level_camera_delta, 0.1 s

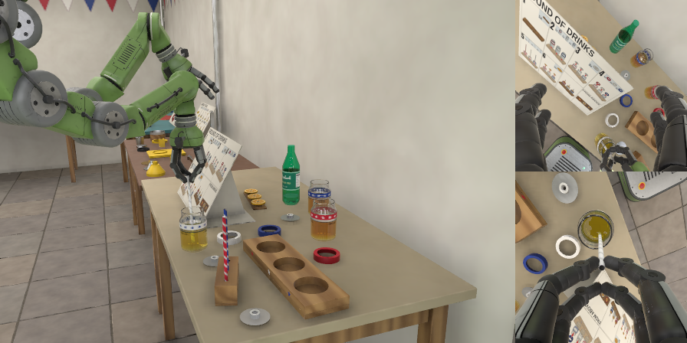R -199 333 1237, 1 100 8, -100 0 9, 3, tips 18 -8 147, 18 10 147, -18 6 145, -18 -6 145. L -201 129 1432, 44 85 29, 83 -27 -49, 126, tips 18 74 147, 18 -74 147, -18 -74 147, -18 74 147. Base. Camera 543, 0 25 97, 100 1 0

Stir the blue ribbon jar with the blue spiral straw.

R493500478500500500497t500507497i498490496m500494497r500506497 L500499498 B500500500
